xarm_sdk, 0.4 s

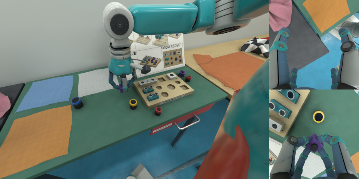R 387 -223 868, 2 -1 -100, 48 88 0, 25, tips 0 -18 123, 19 0 123, 0 20 123, -19 0 123. L 459 234 1050, 0 -1 -100, -21 -98 1, 126, tips 0 73 123, 73 0 123, 0 -73 123, -73 0 123. Base. Head -42 44. Camera 137 -55 1136, 53 -48 -70, -67 -74 0
right.set_servo_cartesian([386.6, -222.9, 867.7, 179.8, 1.2, 151.3])
right.set_gripper_position(166)
right.move_thumb(0.0, -18.3, 123.3)
right.move_index(19.3, 0.0, 122.8)
right.move_middle(0.0, 19.7, 123.2)
right.move_ring(-19.0, 0.0, 122.6)
left.set_servo_cartesian([458.9, 233.5, 1050.4, 179.6, -0.2, -12.0])
left.set_gripper_position(850)
left.move_thumb(0.0, 72.7, 123.1)
left.move_index(72.8, 0.0, 123.1)
left.move_middle(0.0, -72.8, 123.1)
left.move_ring(-72.8, 0.0, 123.1)
base.move(0.0, 0.0, 0.0)
head.move(-42.1, 44.0)

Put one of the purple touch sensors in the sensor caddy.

right.set_servo_cartesian([375.0, -302.6, 867.2, 179.8, 1.1, 154.4])
right.set_gripper_position(68)
right.move_thumb(0.0, -6.7, 117.6)
right.move_index(3.4, 0.0, 114.9)
right.move_middle(0.0, 1.4, 114.4)
right.move_ring(-3.6, 0.0, 115.1)
left.set_servo_cartesian([458.6, 233.5, 1050.5, 179.6, -0.2, -12.0])
base.move(-0.2, 0.0, 0.0)
head.move(-42.0, 44.0)
